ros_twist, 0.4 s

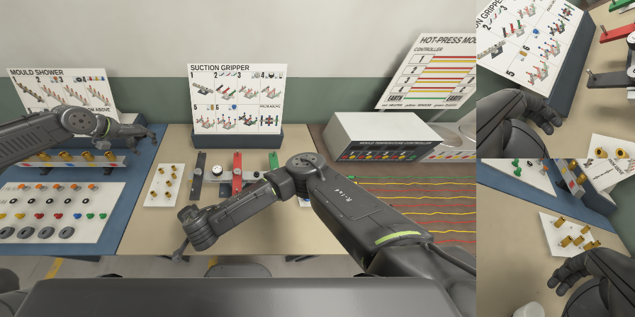R 285 164 74, 0 0 -100, 71 70 0, 40, tips 13 13 105, 20 65 106, 5 65 105, -9 34 55, -18 33 50. L 507 331 222, 0 0 -100, -76 64 0, 48, tips 13 -9 105, 20 -70 105, 5 -70 106, -8 -34 55, -18 -33 50. Base. Head 0 52. Camera 128 3 647, 61 0 -79, 0 -100 0

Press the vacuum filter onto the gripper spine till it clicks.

right_twist: {linear: {x: -0.003, y: -0.002, z: -0.015}, angular: {x: 0.02, y: 0.00, z: 0.00}}
right_gripper: {position: 0.040}
right_thumb: {thumb_x: 0.000, thumb_y: 0.000, thumb_z: 0.000}
right_index: {index_x: 0.000, index_y: 0.000, index_z: 0.000}
right_middle: {middle_x: 0.000, middle_y: 0.000, middle_z: 0.000}
right_ring: {ring_x: 0.000, ring_y: 0.000, ring_z: 0.000}
right_little: {little_x: 0.000, little_y: 0.000, little_z: 0.000}
left_twist: {linear: {x: -0.001, y: -0.001, z: 0.000}, angular: {x: 0.00, y: 0.00, z: 0.00}}
left_gripper: {position: 0.048}
left_thumb: {thumb_x: 0.000, thumb_y: 0.000, thumb_z: 0.000}
left_index: {index_x: 0.000, index_y: 0.000, index_z: 0.000}
left_middle: {middle_x: 0.000, middle_y: 0.000, middle_z: 0.000}
left_ring: {ring_x: 0.000, ring_y: 0.000, ring_z: 0.000}
left_little: {little_x: 0.000, little_y: 0.000, little_z: 0.000}
cmd_vel: {linear: {x: 0.000, y: 0.000}, angular: {z: 0.000}}
head: {pan: 0.00, tilt: 0.00}
